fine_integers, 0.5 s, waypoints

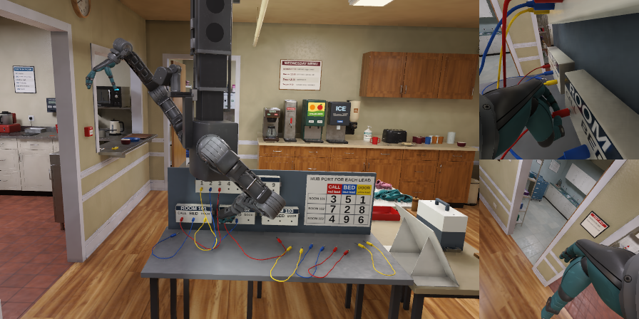R 471 -252 809, 0 0 -100, 100 0 0, 96, tips 15 -12 123, 21 106 124, 4 106 125, -13 107 122. L -142 -155 77, -17 -46 -87, -94 35 0, 1, tips 15 -36 105, 18 -60 108, 6 -45 62, -10 -44 55. Base. Camera 468 1631 812, -35 -92 -19, -93 35 3
47081,-25162,80940,-22212,-22214,-37,9600,1494,-1204,12306,2111,10565,12424,395,10633,12532,-1254,10669,12162,-14177,-15463,7734,15333,-22166,4049,126,1485,-3635,10536,1802,-6004,10821,647,-4518,6246,-1010,-4366,5538,0,0,0

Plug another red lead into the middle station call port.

47023,-25268,80944,-22217,-22215,-11,9600,1492,-1200,12307,2112,10562,12425,393,10631,12533,-1256,10666,12164,-14862,-16755,7840,15224,-22161,4046,0,2055,-5754,9216,2289,-3893,9383,650,-4445,6337,-1007,-4277,5534,-15,-36,-6
